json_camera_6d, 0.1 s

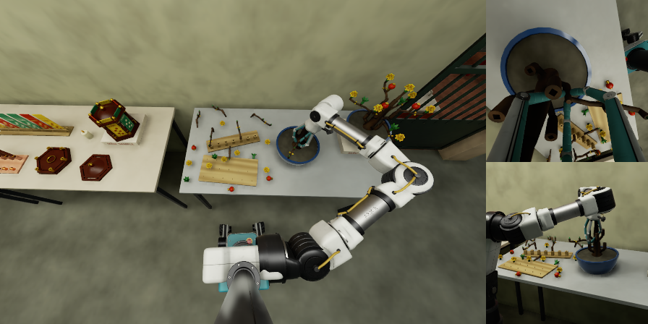R 312 -112 990, -17 40 90, -83 43 -35, 13, tips 0 -10 198, 13 6 198, -12 7 198. Base. Head -3 65. Camera 1045, -1 -41 -91
{"arm": {"position": [0.312, -0.112, 0.990], "rotation": [0.533, 0.804, -0.264, -0.830, 0.435, -0.350], "gripper": 0.013, "thumb": [0.000, -0.010, 0.198], "index": [0.013, 0.006, 0.198], "middle": [-0.012, 0.007, 0.198]}, "base": [0.000, 0.000, 0.000], "head": [-0.049, 1.140]}

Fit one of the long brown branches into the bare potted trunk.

{"arm": {"position": [0.312, -0.116, 0.978], "rotation": [0.533, 0.804, -0.263, -0.830, 0.435, -0.350], "gripper": 0.014, "thumb": [0.000, -0.011, 0.198], "index": [0.014, 0.008, 0.198], "middle": [-0.014, 0.008, 0.198]}, "base": [0.000, 0.000, 0.000], "head": [-0.049, 1.140]}
